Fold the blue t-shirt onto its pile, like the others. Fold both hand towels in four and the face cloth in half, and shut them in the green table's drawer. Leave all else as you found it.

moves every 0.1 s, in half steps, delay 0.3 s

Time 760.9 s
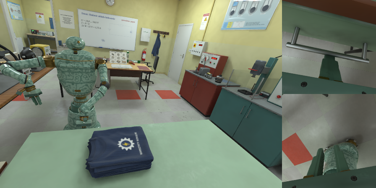C524 R306652475525597500403525500023e228589506 L409695444513587452404500473000e427614530

L504496490
hold
hold
R500500500500500500503 L498496510498500500510
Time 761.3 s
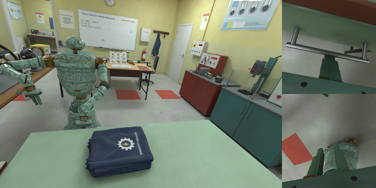C524 R306652476525597500403525500023e228589506 L409695444513587453404500473000e426614530

R500498502498500502509 L491494529500500500500
R499496504496498501500 L484492558
R501494506496498501512 L484488572504500501518
R501494504493496503500 L489480573506500501500
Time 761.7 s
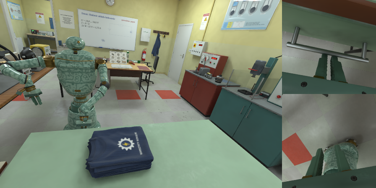C524 R306652475525597500403525500032e228589506 L409694445513587452404500473010e428614530

R504492503493496505514 L497470566508500503521
R508492503493496503500 L504452560508500503500e552458517
R512492502493496503515 L509438556508500501522
R514494502493494503500 L512426551508500501500
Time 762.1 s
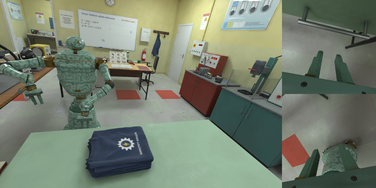C524 R306651476524597497403523496057e228589506 L406691459513588454404500473043e438611534

R513494504493494505511 L514424547508500501513
R513492504493494505500 L515424543508500501500
R513492504493496505510 L515428541508500501511
R513492504493496505500 L518428538508500501500
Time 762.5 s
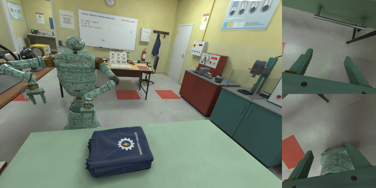C524 R309650476521597493403521492084e229589505 L408678470511590458404500473083e449602538

R513492504495494505511 L521428534508500501510
R513492504495494505500 L523426532508500503500
R513492504495496505505 L524426528508500503505
R511492504495496505500 L521438522
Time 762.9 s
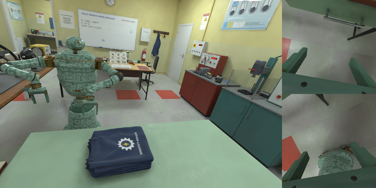C524 R311648477518598489402517488105e232588502 L412662478511592462404500473105e457592544

R509494506497496504500 L516454515504500501500e510466514
L509476508
R502498500
L500500502
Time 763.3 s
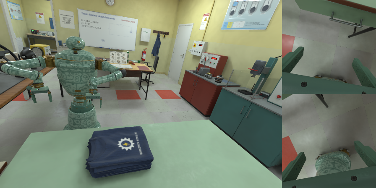C524 R314647478515598486402513483110e235587499 L416649483509593465404499473110e463583550

hold
hold
R500498502
hold
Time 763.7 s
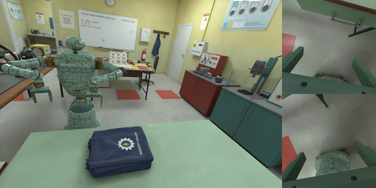C524 R314647478515598486402512483110e236587499 L417647484509594466404499473110e464581551

R502498502
hold
hold
hold
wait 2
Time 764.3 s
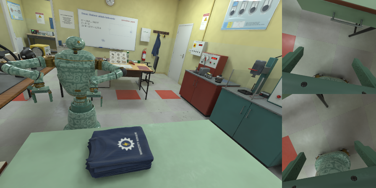C524 R315646478515598486402512483110e236587499 L417647484509594466404499473110e464581551

hold
hold
hold
hold
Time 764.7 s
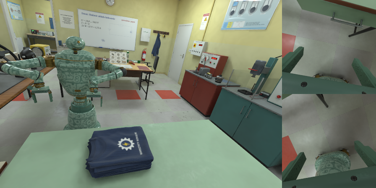C524 R315646478515598486402512483110e236587499 L417647484509594466404499473110e464581551

hold
hold
hold
hold
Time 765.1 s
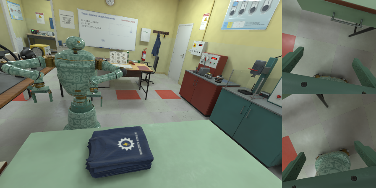C524 R315646478515598486402512483110e236587499 L417647484509594466404499473110e464581551

done
